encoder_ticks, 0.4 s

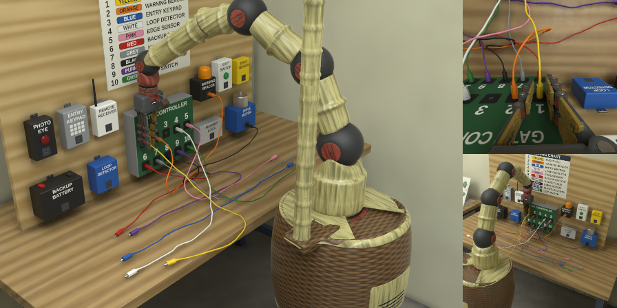R joints -20 25 25 73 -1 52 8, 679 229 938, 7 2 -100, -21 98 0, 23. Torso joints 163. Base. Camera -887 1087 1733, 71 -55 -43, -61 -79 0
1825,2331,2330,2883,2041,2644,2135,23,163,0,0,2048

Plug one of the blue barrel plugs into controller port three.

1835,2247,2349,2961,2036,2634,2187,23,163,0,0,2048
